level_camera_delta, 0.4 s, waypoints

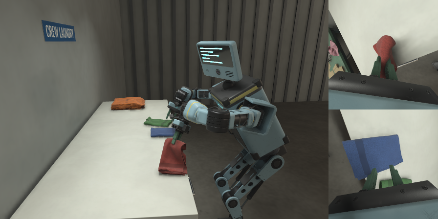R 31 577 1631, -45 88 -14, -88 -47 -5, 36. L 49 545 1136, -40 84 -36, 62 54 57, 13. Base. Camera 1489, -1 29 96, 100 2 0

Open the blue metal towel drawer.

R500500500 L493444494491551513494 B500500500
